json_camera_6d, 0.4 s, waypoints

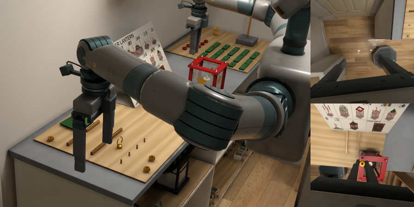R 174 -238 2239, -8 88 47, 51 -37 78, 23. L -148 118 1206, -8 88 46, 37 -41 83, 128. Base. Camera 1068, 8 -88 -47
{"right": {"position": [0.174, -0.238, 2.239], "rotation": [-0.855, -0.303, 0.420, 0.512, -0.370, 0.775], "gripper": 0.023}, "left": {"position": [-0.148, 0.118, 1.206], "rotation": [-0.924, -0.238, 0.299, 0.375, -0.407, 0.833], "gripper": 0.128}, "base": [0.000, 0.000, 0.000]}

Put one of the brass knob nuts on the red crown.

{"right": {"position": [0.171, -0.212, 2.254], "rotation": [-0.855, -0.303, 0.420, 0.512, -0.371, 0.775], "gripper": 0.020}, "left": {"position": [-0.148, 0.118, 1.206], "rotation": [-0.924, -0.239, 0.299, 0.375, -0.407, 0.833], "gripper": 0.128}, "base": [0.000, 0.000, 0.000]}
